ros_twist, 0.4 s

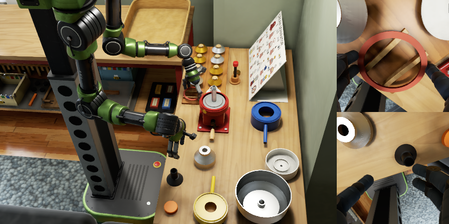R 383 -247 912, 0 0 -100, -25 -97 0, 57, tips 0 -38 145, 12 36 146, -12 36 146. L 383 233 776, -2 1 -100, 64 -76 -2, 97, tips 0 57 146, 12 -57 147, -12 -57 147. Base. Camera 614 -1252 2190, -17 68 -72, 98 16 -9

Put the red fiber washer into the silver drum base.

right_twist: {linear: {x: 0.000, y: 0.000, z: 0.000}, angular: {x: 0.00, y: 0.00, z: 0.00}}
right_gripper: {position: 0.058}
right_thumb: {thumb_x: 0.000, thumb_y: 0.000, thumb_z: 0.000}
right_index: {index_x: 0.000, index_y: 0.000, index_z: 0.000}
right_middle: {middle_x: 0.000, middle_y: 0.000, middle_z: 0.000}
left_twist: {linear: {x: 0.025, y: -0.030, z: 0.223}, angular: {x: 0.00, y: 0.00, z: 0.11}}
left_gripper: {position: 0.081}
left_thumb: {thumb_x: 0.000, thumb_y: -0.011, thumb_z: 0.000}
left_index: {index_x: 0.000, index_y: 0.010, index_z: -0.002}
left_middle: {middle_x: 0.000, middle_y: 0.012, middle_z: -0.002}
cmd_vel: {linear: {x: 0.000, y: 0.000}, angular: {z: 0.000}}
